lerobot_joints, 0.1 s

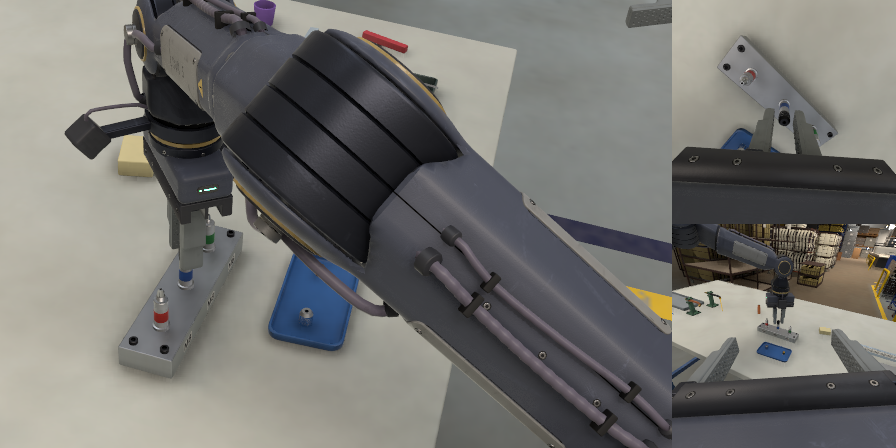R joints 23 -4 0 135 78 64 33, 379 -142 278, 54 83 -15, 84 -52 17, 110. L joints 14 53 29 65 -45 74 -86, 602 225 74, 0 0 -100, 96 -29 0, 22. Torso joints 485. Camera 73 601 629, 53 -58 -62, -67 -73 11
{"right_j1.pos": 23.1, "right_j2.pos": -3.9, "right_j3.pos": -0.3, "right_j4.pos": 134.6, "right_j5.pos": 78.1, "right_j6.pos": 64.2, "right_j7.pos": 33.0, "right_grip.pos": 100, "left_j1.pos": 13.8, "left_j2.pos": 52.8, "left_j3.pos": 28.6, "left_j4.pos": 65.1, "left_j5.pos": -44.6, "left_j6.pos": 73.9, "left_j7.pos": -86.0, "left_grip.pos": 20, "t1.pos": 484.7}

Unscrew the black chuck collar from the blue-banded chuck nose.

{"right_j1.pos": 23.1, "right_j2.pos": -3.9, "right_j3.pos": -0.3, "right_j4.pos": 134.6, "right_j5.pos": 78.1, "right_j6.pos": 64.2, "right_j7.pos": 33.0, "right_grip.pos": 100, "left_j1.pos": 16.0, "left_j2.pos": 53.4, "left_j3.pos": 32.8, "left_j4.pos": 65.5, "left_j5.pos": -47.6, "left_j6.pos": 74.9, "left_j7.pos": -112.2, "left_grip.pos": 20, "t1.pos": 484.7}
